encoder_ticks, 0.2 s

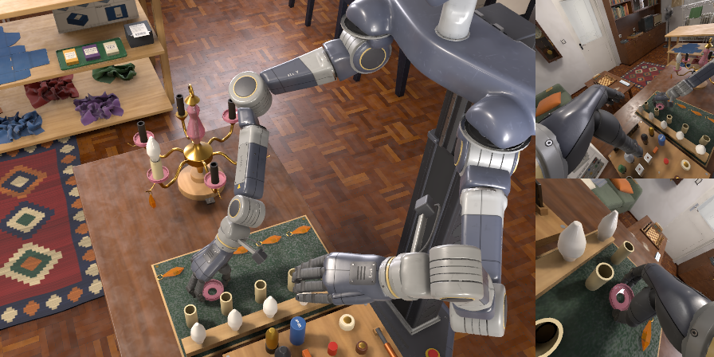R joints 14 67 -109 64 36 -47 75, 591 -27 15, 0 0 -100, 99 11 0, 50, tips 16 15 124, 24 79 126, 6 80 125, -10 40 60, -21 40 54. L joints 50 71 -19 79 84 -111 -6, 486 310 432, -7 -42 -91, -85 50 -16, 96, tips 15 12 123, 21 -106 124, 4 -106 125, -13 -107 122, -28 -104 102. Torso joints 646. Base. Camera 830 738 1217, -32 -62 -72, -89 45 0
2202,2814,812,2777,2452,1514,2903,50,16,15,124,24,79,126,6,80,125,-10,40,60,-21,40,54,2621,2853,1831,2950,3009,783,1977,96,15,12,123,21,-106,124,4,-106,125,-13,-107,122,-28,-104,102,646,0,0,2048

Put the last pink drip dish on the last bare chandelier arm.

2220,2843,810,2805,2477,1503,2893,35,16,29,122,23,72,125,6,72,124,-10,41,58,-21,40,53,2621,2850,1830,2952,3008,784,1976,96,15,12,123,21,-106,124,4,-106,125,-13,-107,122,-28,-104,102,648,0,0,2048
